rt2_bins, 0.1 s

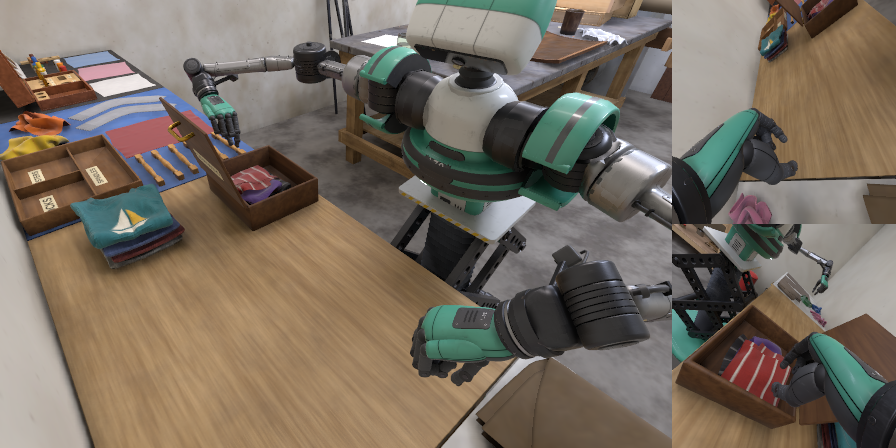R 317 -561 140, 4 26 -97, 2 97 26, 13, tips 15 27 124, 15 66 125, 6 44 75, -10 40 66, -22 39 59. L 470 273 183, 9 0 -100, -34 94 -3, 19, tips 15 -23 125, 15 -71 126, 7 -44 74, -10 -40 66, -21 -39 59. Base. Camera 749 384 641, -51 -59 -63, -75 66 0

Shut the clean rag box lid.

0 127 129 132 126 128 128 220 128 128 128 128 128 128 128 128 128 128 128 128 128 128 128 128 128 128 128 128 128 203 128 128 128 128 128 128 128 128 128 128 128 128 128 128 128 128 128 128
